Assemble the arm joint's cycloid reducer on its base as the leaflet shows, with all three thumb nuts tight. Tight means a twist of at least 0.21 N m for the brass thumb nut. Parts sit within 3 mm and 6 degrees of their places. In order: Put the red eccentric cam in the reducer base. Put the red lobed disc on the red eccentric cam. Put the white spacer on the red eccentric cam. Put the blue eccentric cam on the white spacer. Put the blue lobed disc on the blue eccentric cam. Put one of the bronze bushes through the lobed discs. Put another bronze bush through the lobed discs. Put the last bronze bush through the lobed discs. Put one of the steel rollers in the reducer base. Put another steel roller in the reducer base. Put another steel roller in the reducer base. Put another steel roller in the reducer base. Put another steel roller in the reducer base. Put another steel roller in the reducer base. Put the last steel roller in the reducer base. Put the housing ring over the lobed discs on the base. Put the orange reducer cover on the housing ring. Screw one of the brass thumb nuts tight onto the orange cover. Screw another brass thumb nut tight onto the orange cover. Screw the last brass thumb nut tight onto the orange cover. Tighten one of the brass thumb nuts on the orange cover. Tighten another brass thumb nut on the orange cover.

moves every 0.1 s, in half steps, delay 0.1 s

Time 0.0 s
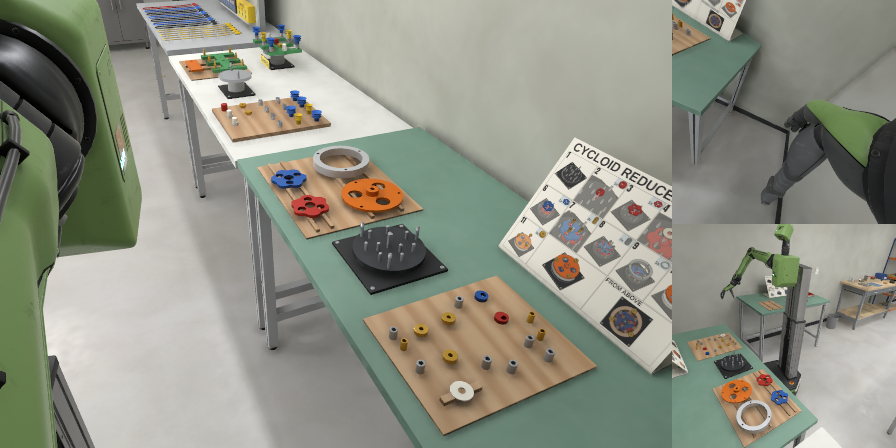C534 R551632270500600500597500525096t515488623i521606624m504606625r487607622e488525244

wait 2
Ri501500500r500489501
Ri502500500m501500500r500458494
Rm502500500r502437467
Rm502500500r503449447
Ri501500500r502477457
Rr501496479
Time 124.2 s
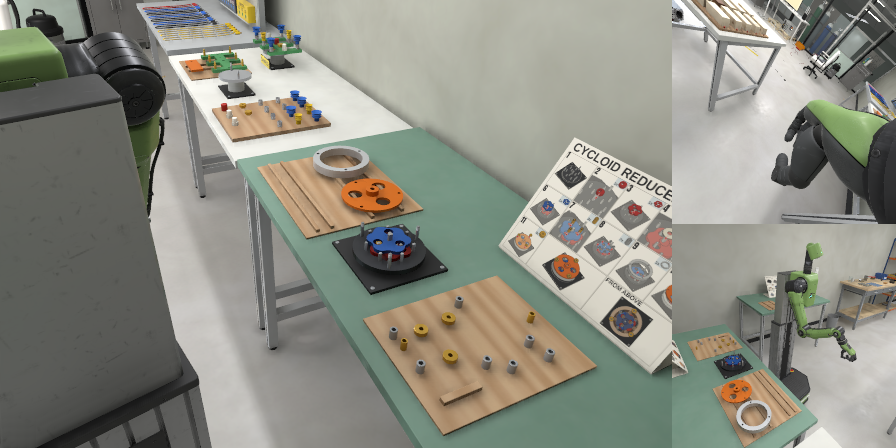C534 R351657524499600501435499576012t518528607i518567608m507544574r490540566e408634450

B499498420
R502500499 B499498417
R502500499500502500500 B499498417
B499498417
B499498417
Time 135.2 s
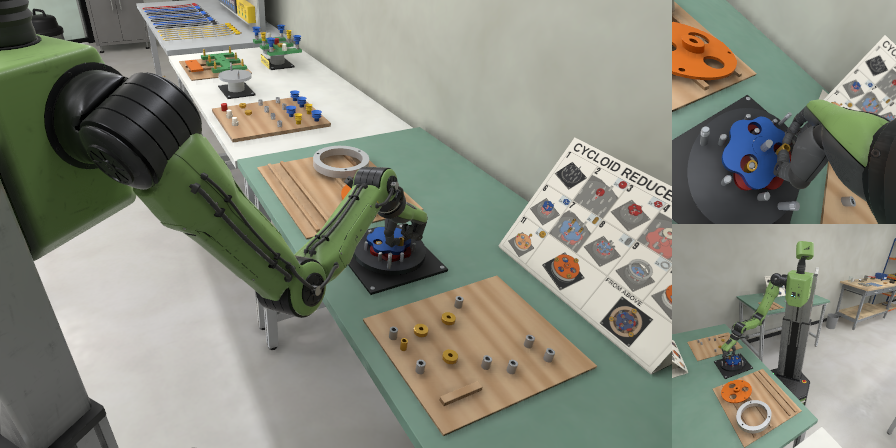C534 R543667483500600500583500556002t518534606i519557608m507545564r490542557e487630405

Rt500499500i500501500
R500500500500500500500t500498500i500502500
Rt500496500i500503499
Rt500496501i500504500
Rt500498500i500504500m500499502r500499502
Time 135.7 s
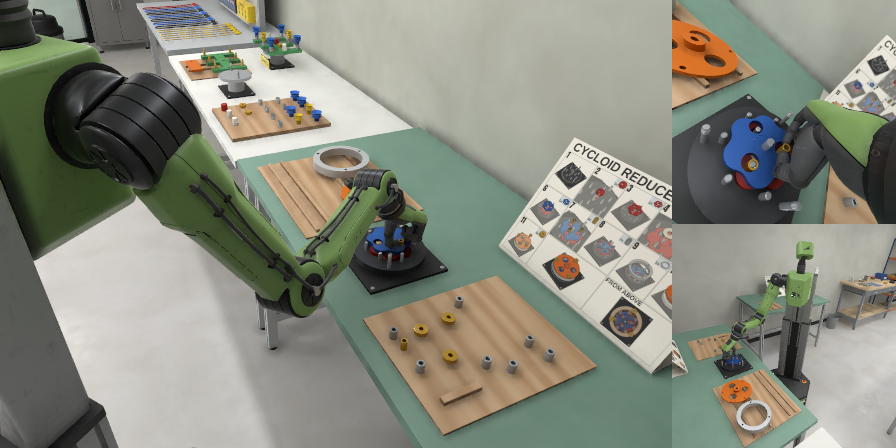C534 R543667483500600500582500557007t518531606i519560608m507545564r490542557e487630405

Ri499503500m500499505r500499505
R500498500m500499507r500499505
R500486500t500501500m500500506r500499506
R500474500m500500505
R500472500r500500503
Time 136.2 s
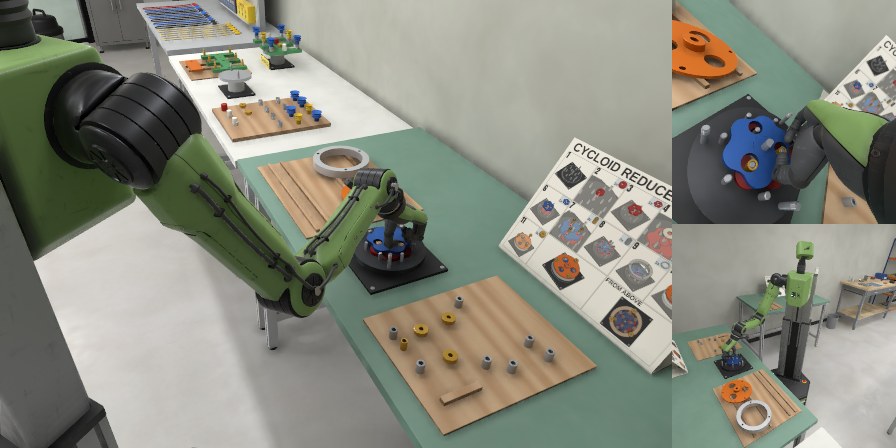C534 R543665483500600500582500557009t518530607i518564608m507544571r490540564e487629405

R498476499500500500500
R500484500r500500501
R500494500500500500500
hold
Rm500500501
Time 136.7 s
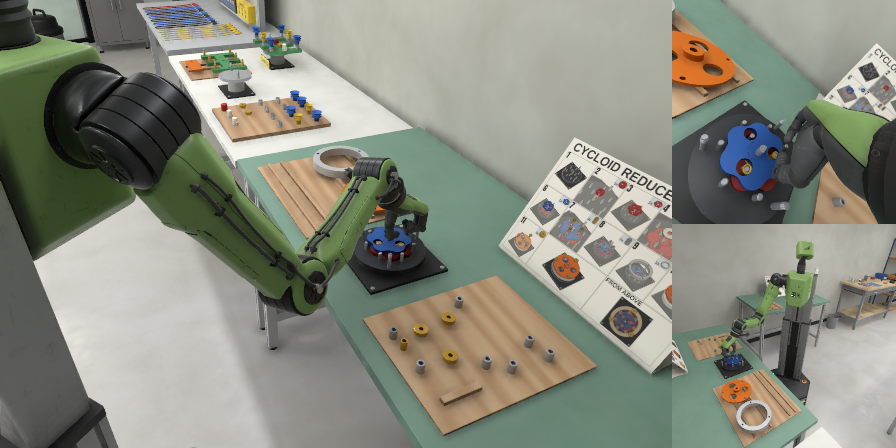C534 R543661483501600500583499557008t518530607i518564608m507543574r490540566e488629405

R500500500
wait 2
Rt500497504i499504506m499500504
Rt500486513i500517515m498505522
Rt500474517i500531516m497528543
Rt499465512i505534509m500552544
Rt498471504i505523502m502553528
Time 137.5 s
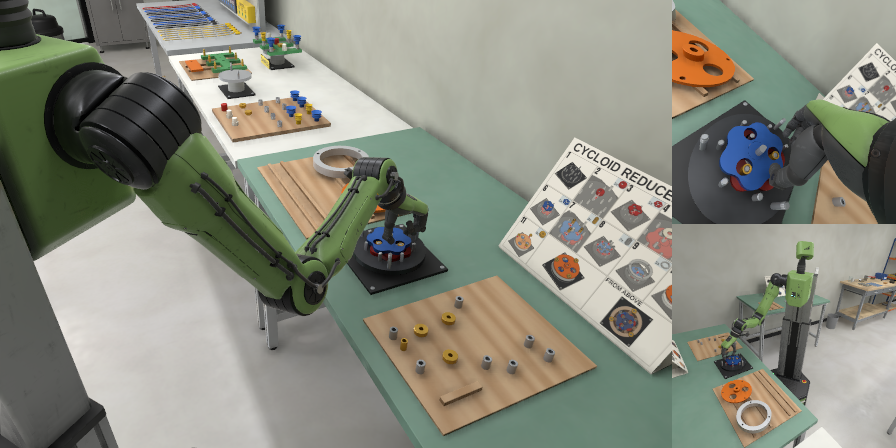C534 R543661483501600500583499557061t518505624i519595625m505567617r490540566e488629405

Rt498483499i505509499m501537508
Ri503503499m501518500
Rt499498499
hold
hold
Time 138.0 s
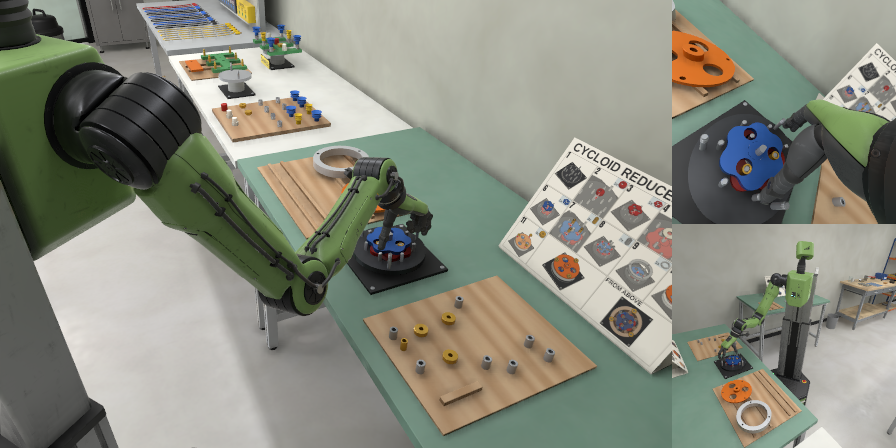C534 R543661483501600500583499556096t515488623i523602626m506606625r490540566e488629405

Ri501505498
Ri501506498
hold
Ri501507497
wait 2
Ri501505498
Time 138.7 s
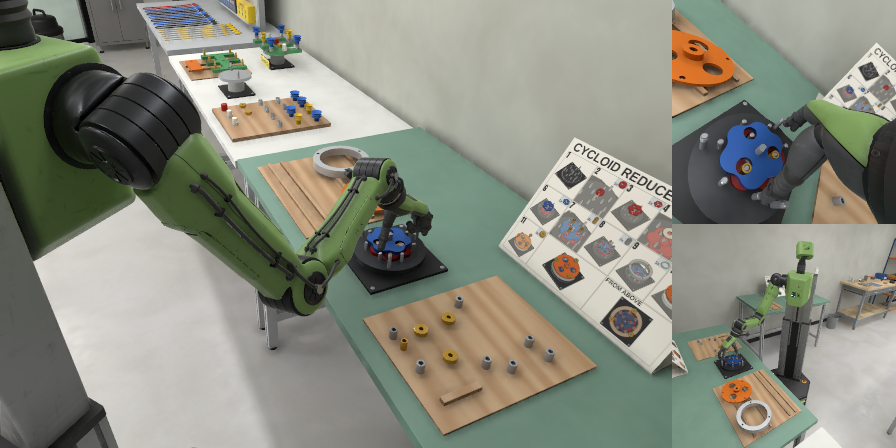C534 R543661482501600500583500556096t515488623i523605625m506606625r490540566e488629405

hold
hold
hold
Ri501506497
hold
hold
hold
Ri502506497
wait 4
R498486486502506499500t500513502i501494500m500493500
R497474463502514499500t500518502i501487501m500487500
R495476428501524502500t500516501i500488501m500487500
R490482399501534504500t500512500i500487500m500488500
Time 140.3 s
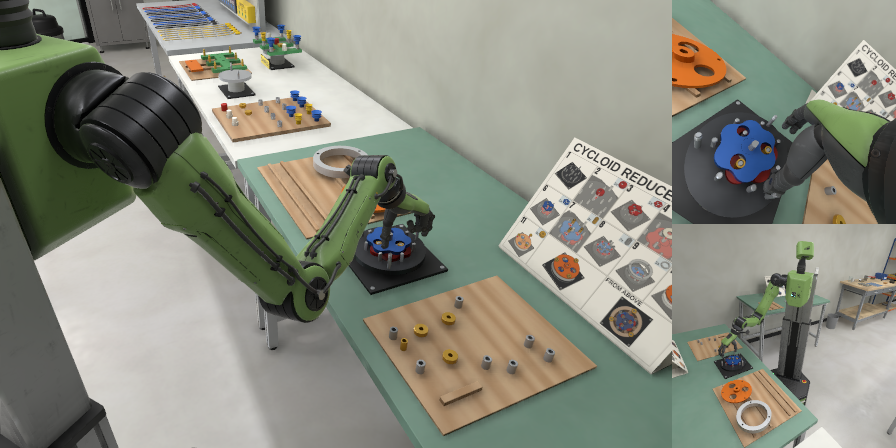C534 R543657474500600501588499547076t515504625i524595625m506595625r490540566e489630398

R489490384501540502500t500512500i500487500m500488500
R490498380500542500500t500515500i500487500m500488500
R490504380500542500500t500514500i500487500m500488500
R489508382498542499500t500510500i500488500m500488500
R488512380495542497500t500509500i500488500m500488500
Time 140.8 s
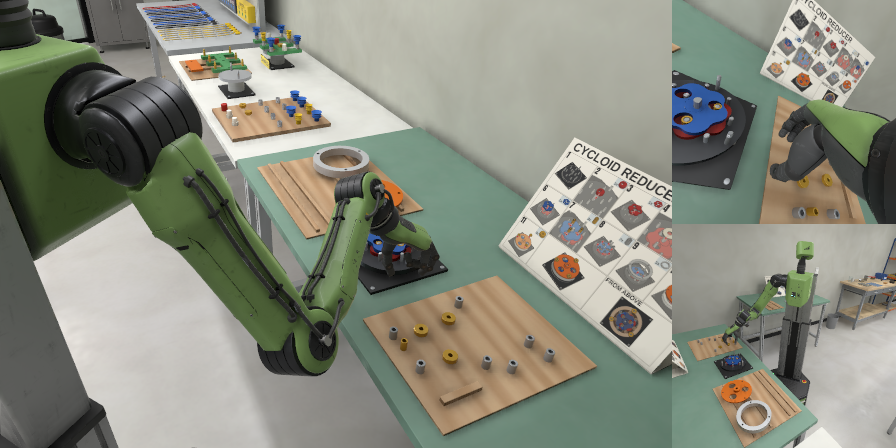C534 R539656442501600502599498510038t515522625i524575625m506577625r490540566e493628369

R489518382494542495500t500502500i500493500m500489500
R491524390494538495500t500503500i500495500m500495500
R493530404495534497500t500500499i499500500m501500500
R494532433496524499500t500505499i499498500m500499500r500500499
R496530461498514501500t500502500i500498500m500498500r499500500
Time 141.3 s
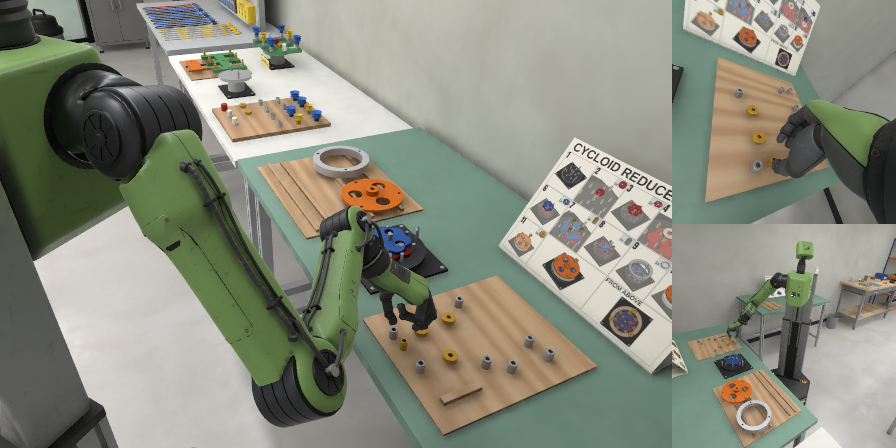C534 R537663415504600498597495478026t515527624i523568625m507568625r490540566e494619349

R499518484t500503500r500500499
Rt500505499i500496499m500497499r500500497
R499500498t500499500i500499500m500499500r500500501
hold
Rt500497501r500500502
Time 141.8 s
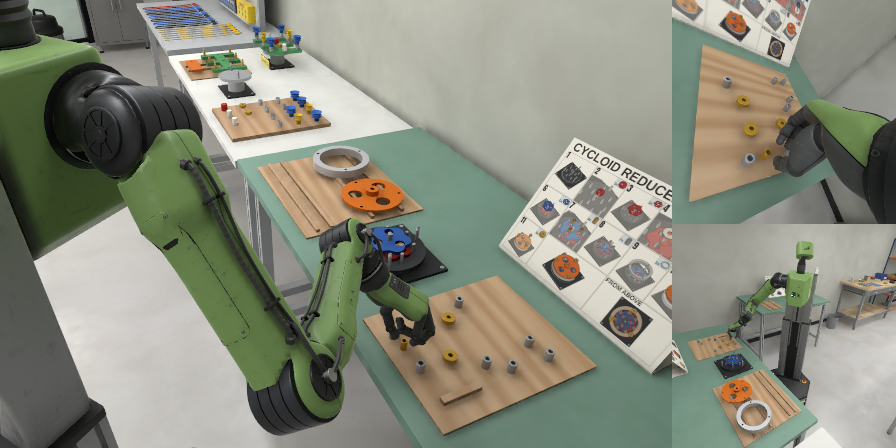C534 R537665413504600497597496476020t515529624i524564625m506565625r490540566e493618347

Ri500501500
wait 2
R504510511502502501500
R506520521504502505500
R505528517504500505500
R502530508503498503500t500505500i500496500m500496500
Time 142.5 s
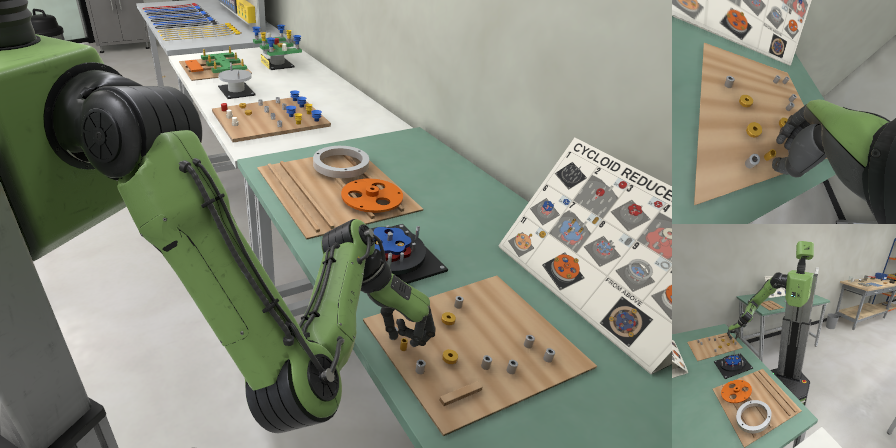C534 R538668415501600499597498475022t515528625i524565625m506565625r490540566e492621350

R500520500m500495500
R499506498500500500500t500505500i500496500m500495500
R500500500t500505500i500495500m500495500
Rt500505500m500495500
Rt500505500i500495500m500495500
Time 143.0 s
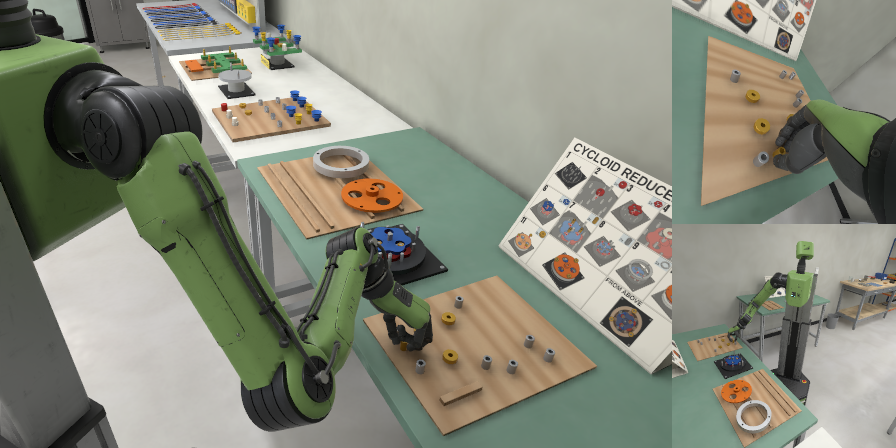C534 R538672416500600500597500475009t515535625i524560625m506559625r490540566e491622350

Rt499500500i500495500m500497500
Rt500503499i500499500m500499499
Rt500508497i499498498m500498498r500500499
Rt501513496i499497498m500496498r500500497
hold
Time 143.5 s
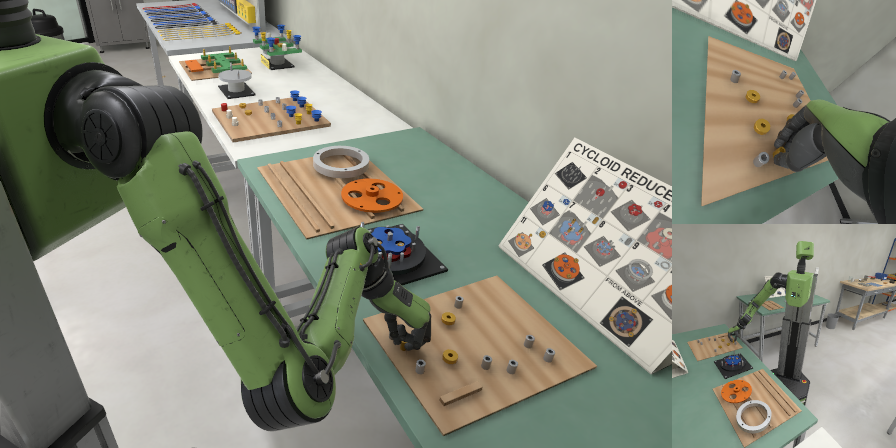C534 R538672416500600500597500475005t515537624i524558625m506556625r490540565e491622350

Rt501509497i499495499r500500497
R500496500r500500497
R498484501499500498500i498494498m499495497
R499468502499500496500r500500497
R497456505498498494500
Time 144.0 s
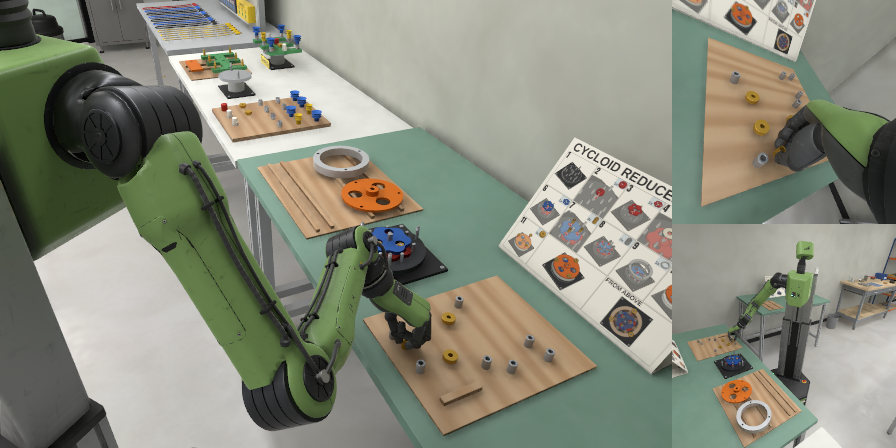C534 R538669416501600500597499475004t515538624i524558625m506556625r490540561e492621350

R498446513500496494500t501507498i499496498m500497499r500501497
R499434538502490493500
R500426561503482495500r500501498
R500430582504472499500r500501499
R500442596504466501500
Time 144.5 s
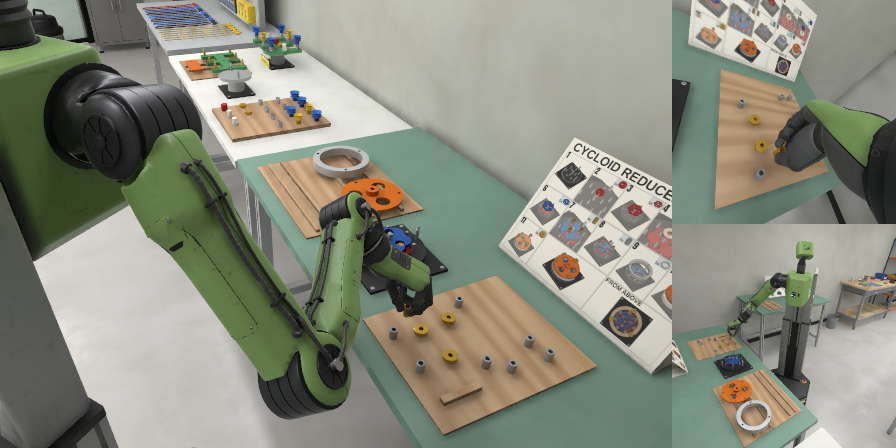C534 R538652426506600502599494486004t515537624i523558625m506556625r490541557e496622359

R499454607505462503500
R499466611503460503500
R499476613501460504500
R499486618501458504500t501509497r500501499
R497496618499456502500t502510496i499494498m500496498
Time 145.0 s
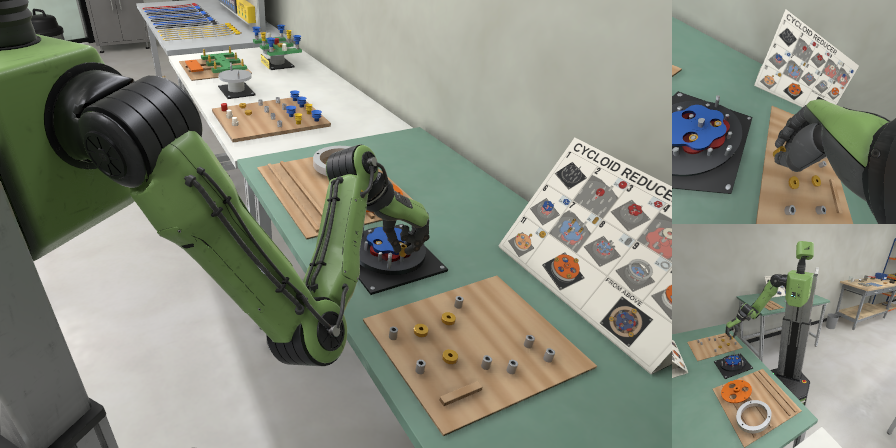C534 R538642456502600505597497522004t515537624i523558625m506556625r490542557e493629387

R497506618496456501500t502511496
R498522616496456501500m500495498
R498538609496458499500t501510497
R497554591498466499500
R496566570498474499500
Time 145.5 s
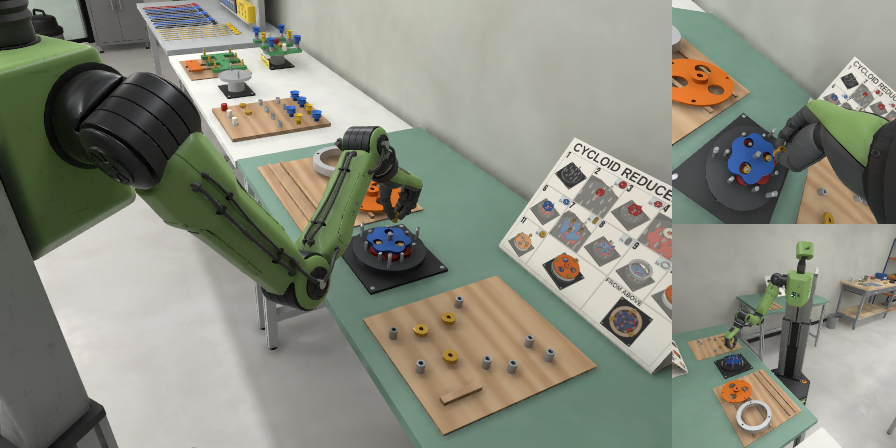C534 R537647487499600501581500559004t515538624i524558625m506555625r490543556e487627412

R498562540499484498500
R500548515502492499500
R500528500
Rt500507498i499495499m500498499
hold
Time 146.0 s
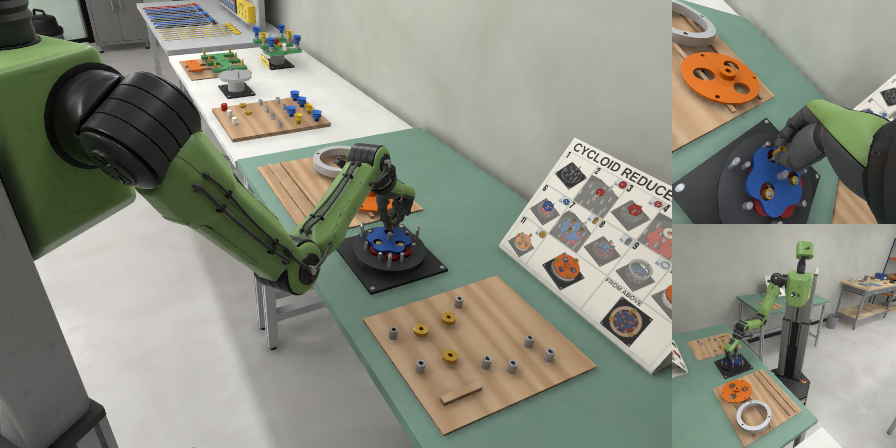C534 R537659495500600500574500568004t515538624i524558625m506555625r490543556e485627415

R500500500500500500500
Rt501507498m500497499
hold
hold
R499506498
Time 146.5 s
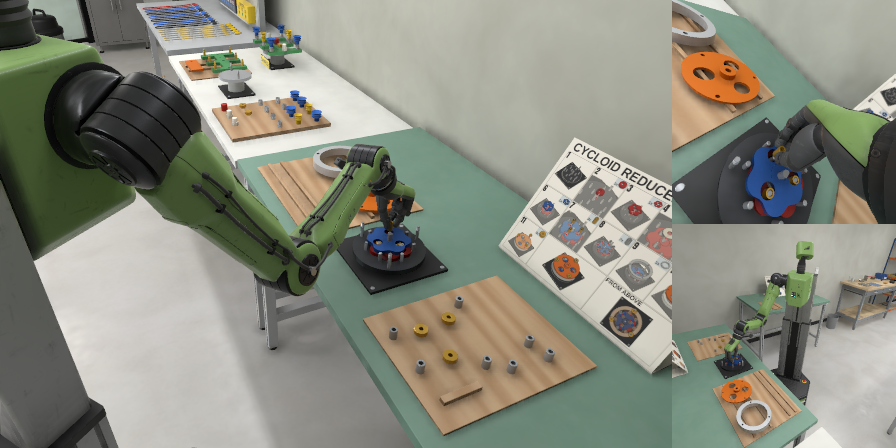C534 R537659495500600500574500568004t515537624i524558625m506556625r490543556e485627415

R499512496
R499514496
R499512496
hold
hold
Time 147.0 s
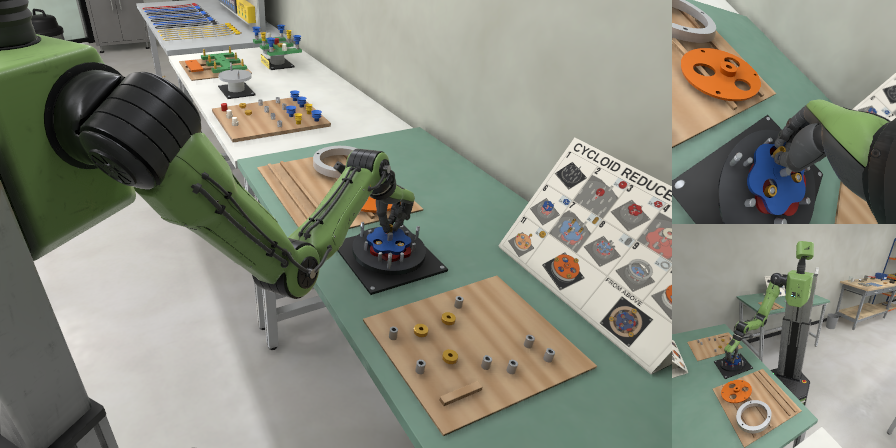C534 R537662494500600500574500568004t515537624i524558625m506556625r490543556e484628414

hold
hold
hold
hold
hold
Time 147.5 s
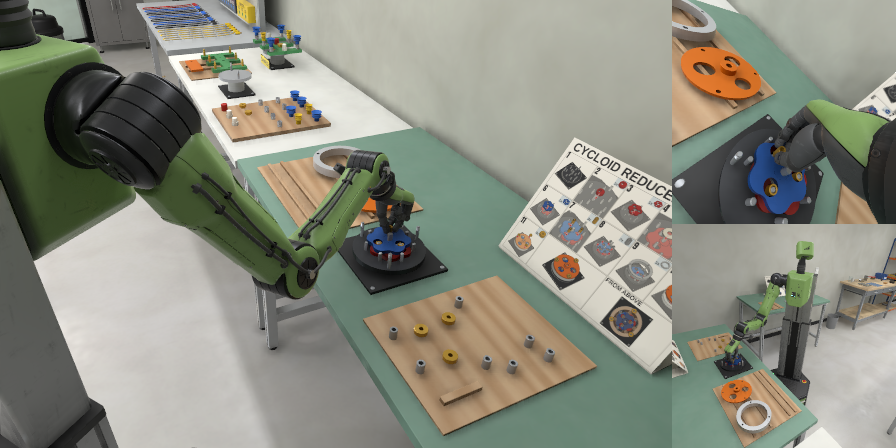C534 R537662494500600500574500568004t515537624i524558625m506556625r490543556e484628414

hold
R498500499
hold
hold
R498504501t502508498i499495498m500496498
R498506501t501506499i499496499m500497499
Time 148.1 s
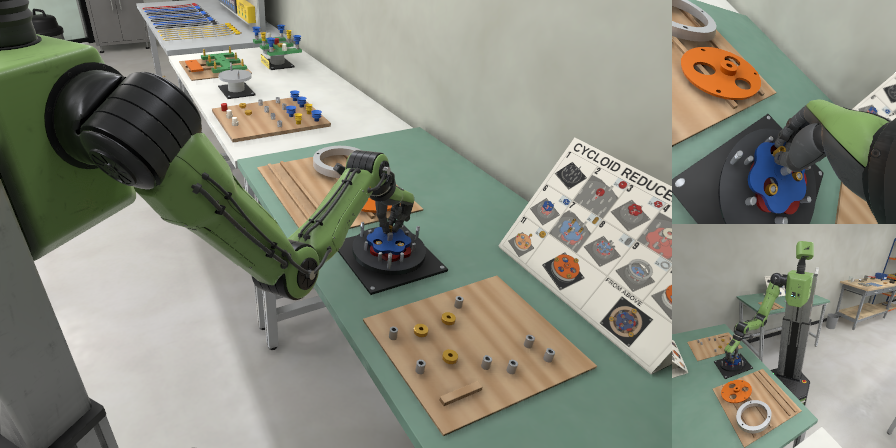C534 R537662494500600500574500568004t515537624i524558625m506556625r490543556e484628414

Rt500502500i500499500m500499500
Rt500499500i500501500m500501500
Rt500498500i500502500m500502500
Rt500497500i500503500m500504500
Rt500496500i500504500m500504500
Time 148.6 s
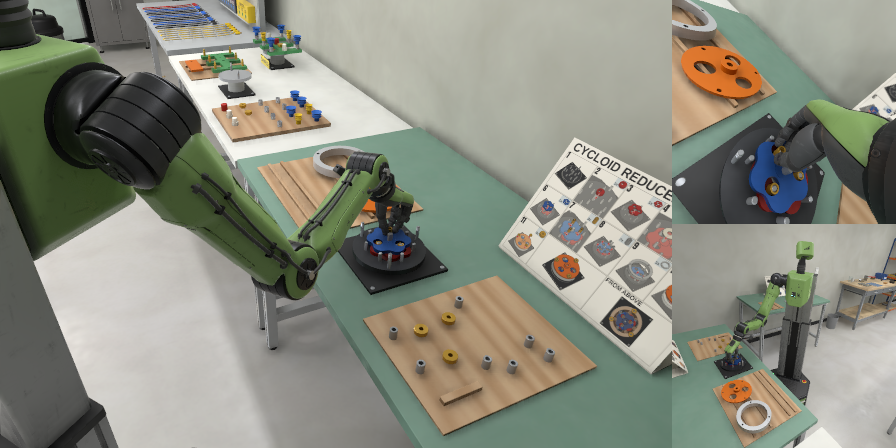C534 R537663494500600500574500568009t515535625i524560626m506558625r490543556e484628414

Ri500502500
Rt500497500
Rt500498499
hold
R500498500t500501500
R500486500t500501500i500501500
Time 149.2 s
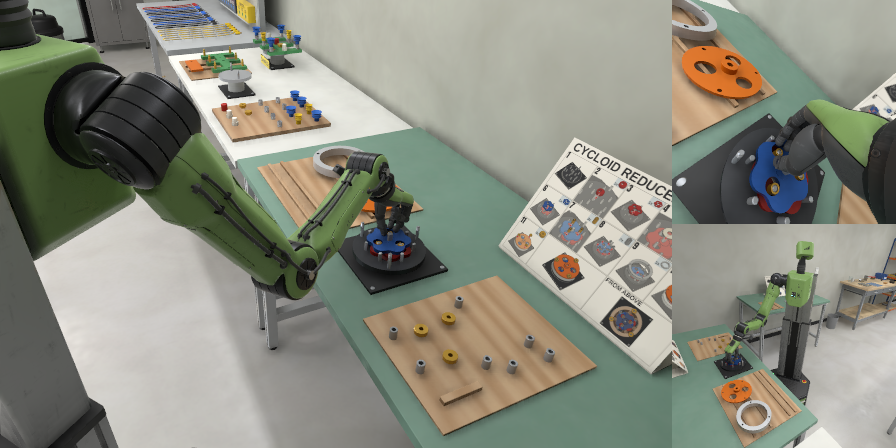C534 R537663494500600500574500568015t515531624i524562626m506561625r490543556e484628414

R500474500m500501500r500499503
R500472500t500499500r500499505
R500476500r500499505
R500484500500500500500i500499500r500499505
Rr500499505
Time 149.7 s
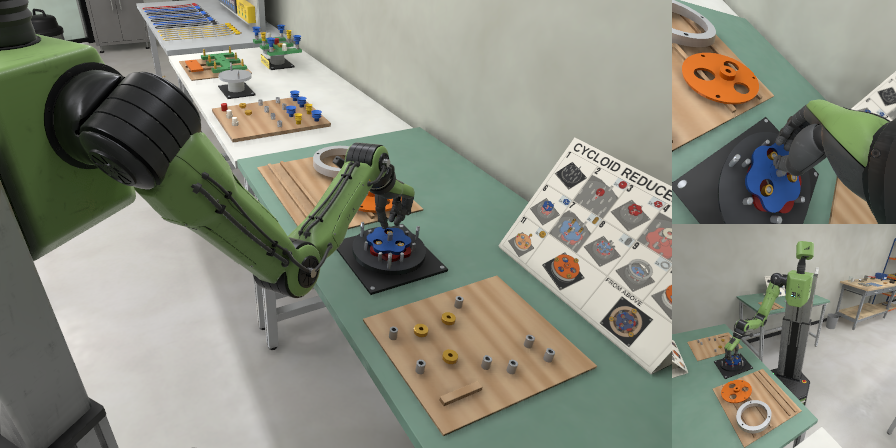C534 R537657494500600500574500567016t515531624i524563626m506562626r490542561e485627414

Rr500499504
hold
hold
Rt500499500i500503500
Rt500490502i499513502m499493494
Rt500475502i497528502m499481476
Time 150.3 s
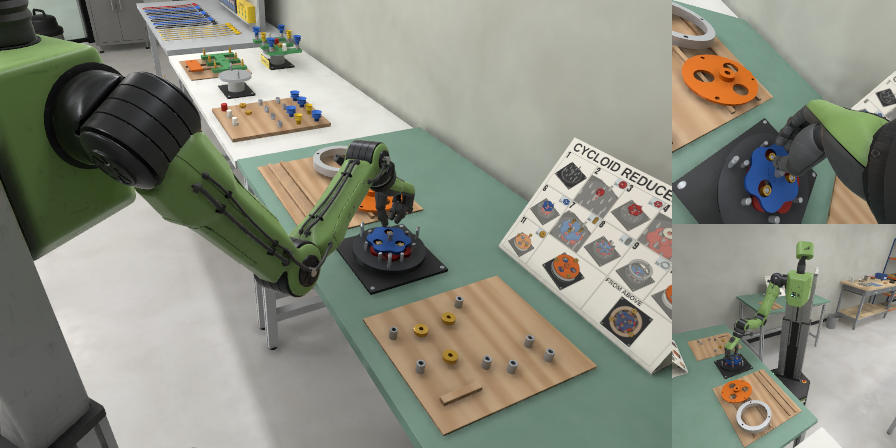C534 R537657494500600500574500567017t515531624i524564626m506562625r490541565e485627414

Rt500464500i494536499m499483461
Rt500466497i494530496m501489461r500500501
Ri494517496m501499474
Rm501500488
hold
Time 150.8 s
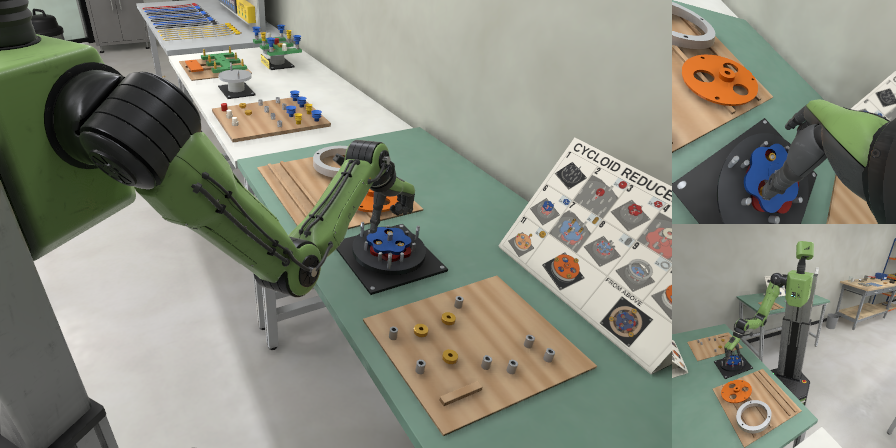C534 R537657494500600500574500567070t515489623i516605624m506543577r490541566e485627414

Rm500500498
hold
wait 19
R501498498500502500500t500501500i500497501
R509488487500506500500t500509502i500485502
R516480472500512500500t500512501i500482498
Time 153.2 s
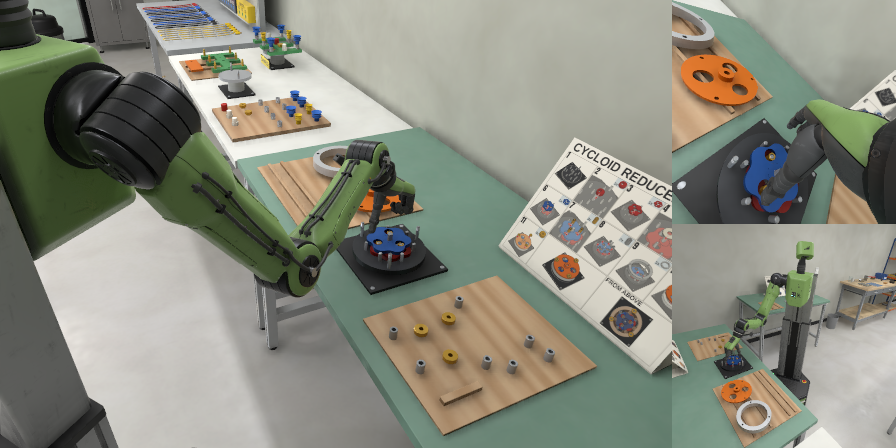C534 R538656493500600500575500566067t515490623i515601625m506543574r490541566e486627414

R532482448500522500500t500514500i500486496
R547494423498534501500t500512495i500488485
R556504411496538501500t500512489i501489485
R559512406496540499500t501512484i501490489
R559518406498540499500t501510487i501490496
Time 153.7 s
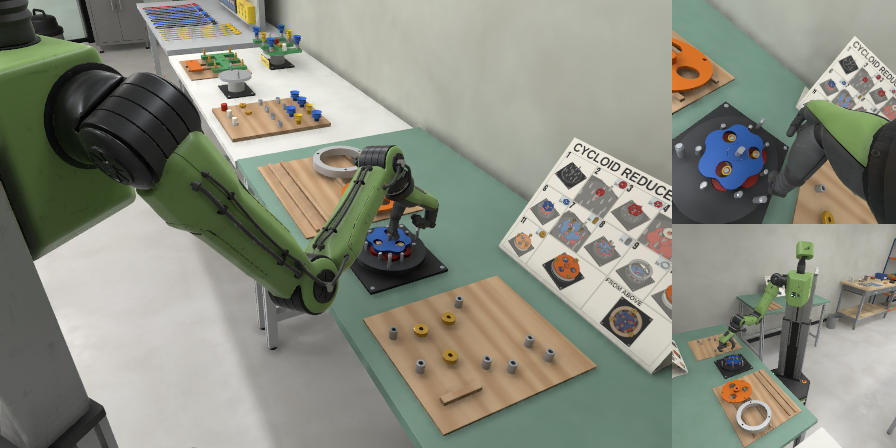C534 R550655472500600498592501540033t516512614i516576609m506543574r490541566e494627400

R557522407498540499500t501512492i501491499
R557526407499540496500t501510497i501494499
R556530410499538496500t500503499
R552536419499534496500i501496499m500500499r500500499
R543538430499528496500t500499500i500499500m500501500r500499500
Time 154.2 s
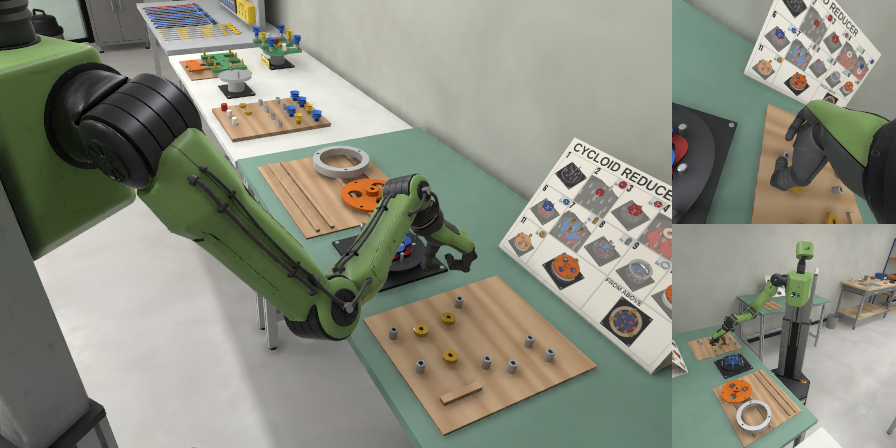C534 R565663448501600498600499505018t517522606i517568607m506543574r490541566e501624385

R529536451499518498500t501503500
R516530472500508500500t501504500
R507518488t500501499i500498499r500500499
Rt500502500i500501500r500501500
R500498500502500499500i500501500
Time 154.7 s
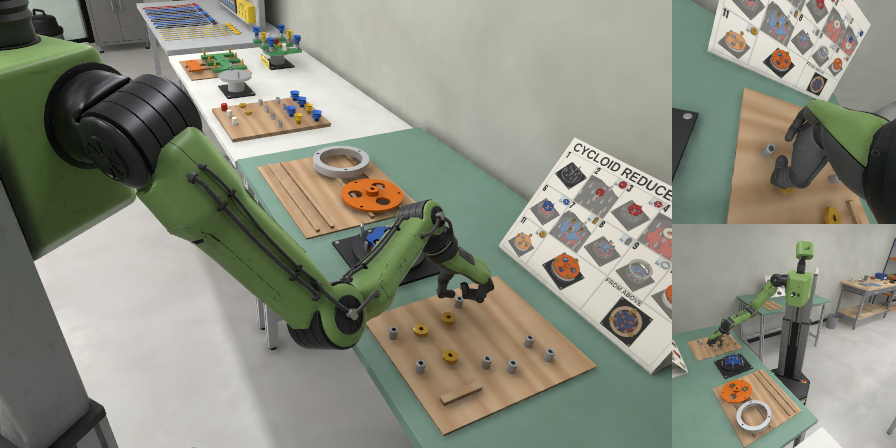C534 R570670441501600497600498496015t517525606i517566607m506544574r490540566e501623381

hold
R500498500500500500500
hold
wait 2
R498506507500498500500
R500512515502494501500
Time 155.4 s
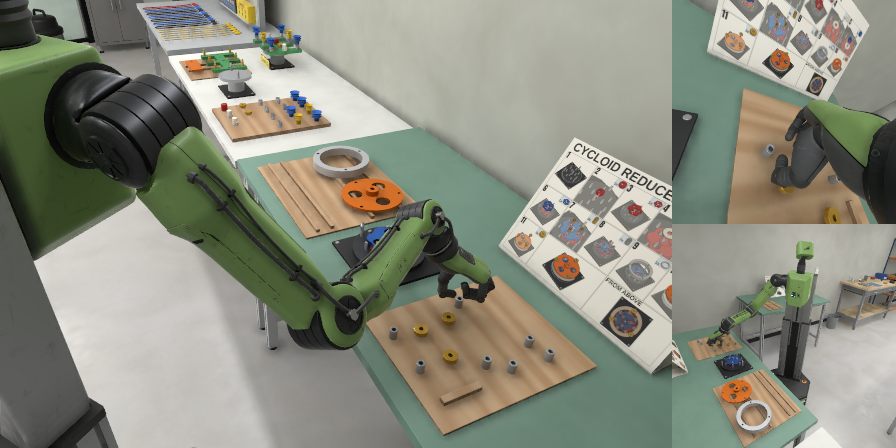C534 R570670441502600498600498497014t517526607i517568607m506544574r490541566e501623381

R501518516
R500520513502496501500
R500522506
R501520502501500502500
R498512501
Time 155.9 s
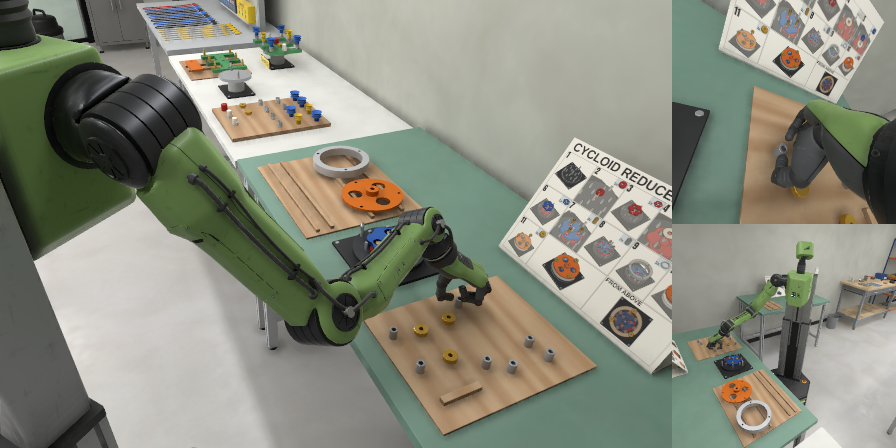C534 R570675444500600500600500500014t517526607i517568607m506544574r490541566e500624384

R498504501
hold
Rt500504500i500496501
Rt500505500
Ri500495500
Ri501494500
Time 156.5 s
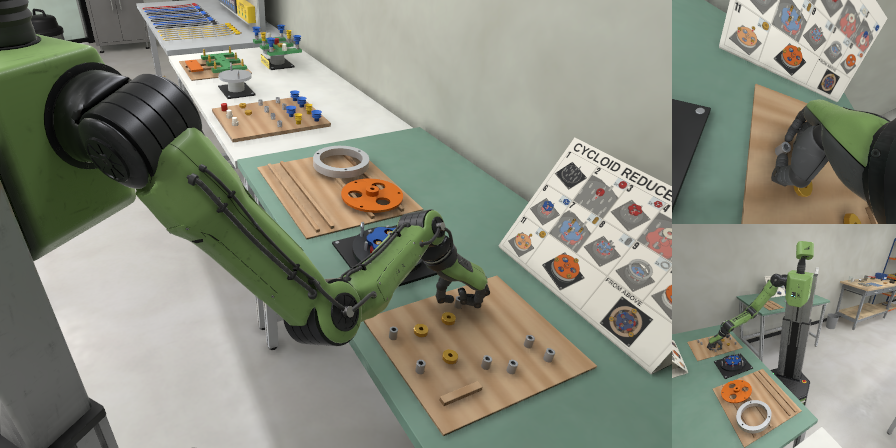C534 R570676444500600500600500499009t517530607i517565608m506544574r490541566e500624384

Ri501494500
Rt501501500i501495500
Ri500499499
Rt500501499i500498498m500500499r500500499
Rt500502498i500496498m500500497r500500497
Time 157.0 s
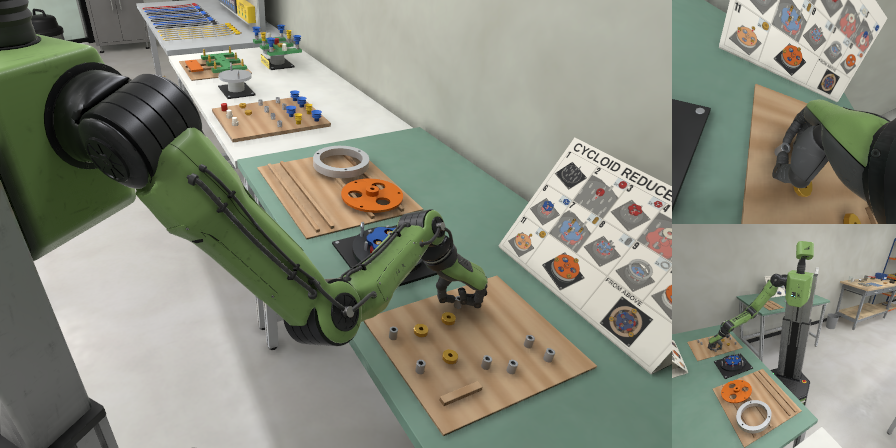C534 R570676444500600500600500499006t518531607i518560608m506544574r490541566e500624384

hold
R500498500t500503499i501495499m500500497r500500497
R500484500499500498500t500503499m500500497r500500497
R500468500m500500497
R498458501499502496500m500500497r500500497
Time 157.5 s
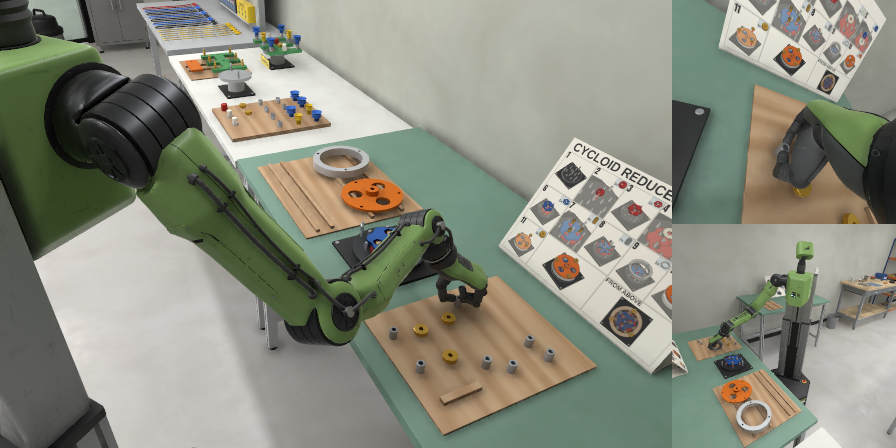C534 R570673444500600500600500499004t518532606i518559609m506544570r490541562e501624384

R498454501499504496500
R500456500i501495497m500500497r500501497
R500462500498502499500
R498478501
R499492502500502500500
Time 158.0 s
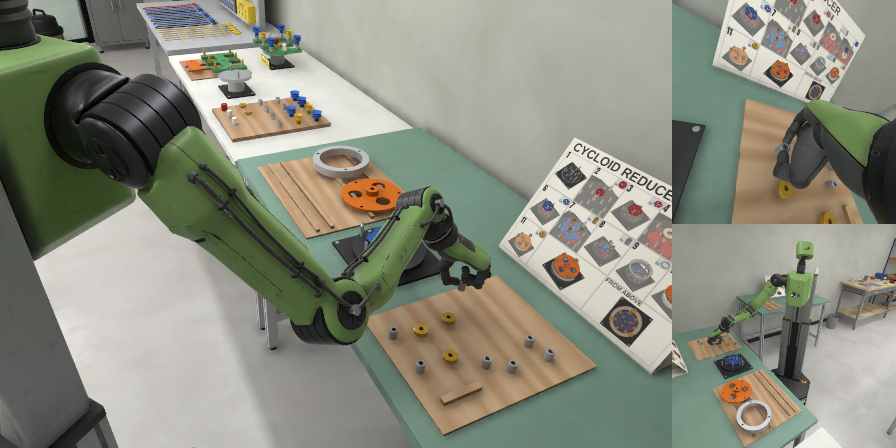C534 R570662444503600498600497497004t518533606i519559608m506544566r490542558e503622383

R501498502
R500500500500500500500
hold
hold
B500500499
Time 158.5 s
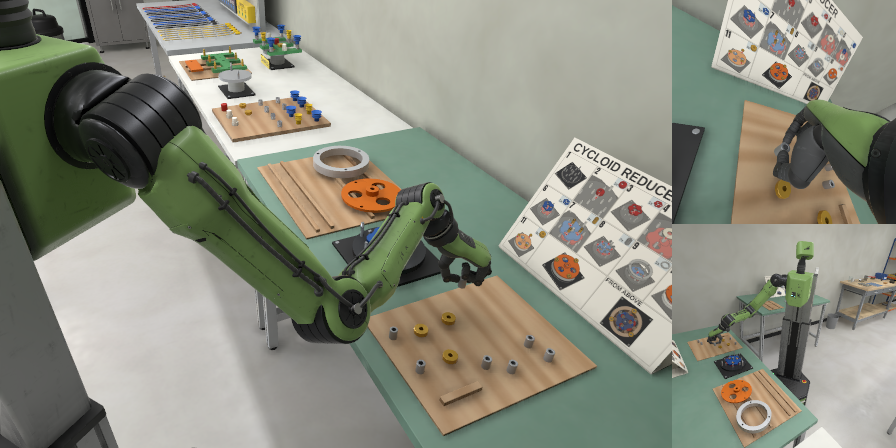C534 R570662444503600498600497497004t518533606i519559608m506544565r490542558e503622383

B500500490
B500500473
R501500498 B500500456
R501500496 B500500444
B500500439
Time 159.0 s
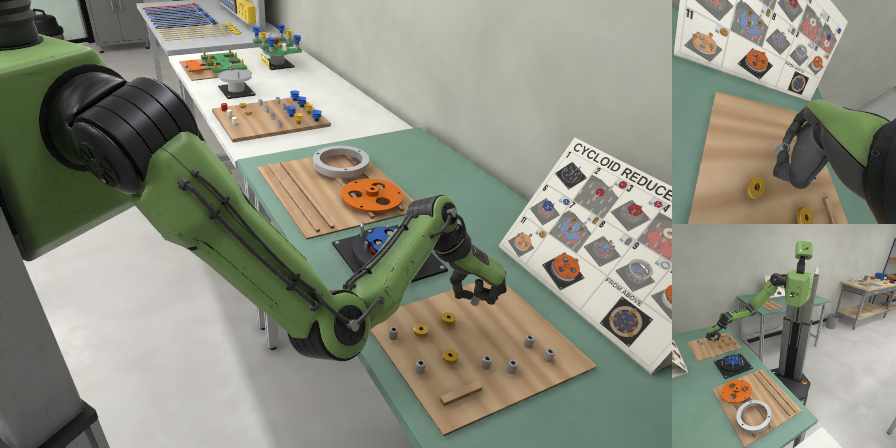C534 R575662424503600498599497485004t518533606i519559608m506544565r490542558e501622371

B500500440
B500500447
B500500461
B500500478
R501498502
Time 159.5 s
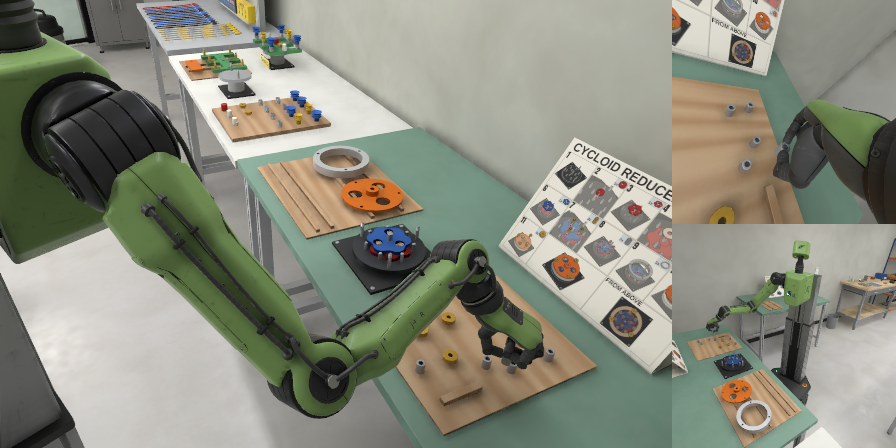C534 R578662394502600498595497468004t518533606i519559608m506544565r490542558e497622355

R499498504
hold
hold
hold
R496488514500496500500
